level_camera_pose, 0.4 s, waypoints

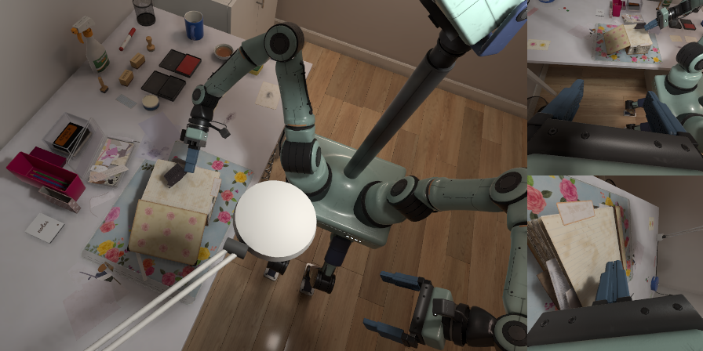R -132 963 540, -17 54 -82, -12 -84 -53, 0. L 304 702 115, -70 62 36, 48 4 88, 94. Camera 1104, 9 87 48, 99 -10 0
R467741385483554418488416447000 L576676279430562536548504588094

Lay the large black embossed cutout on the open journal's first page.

R469745383483554418488416447003
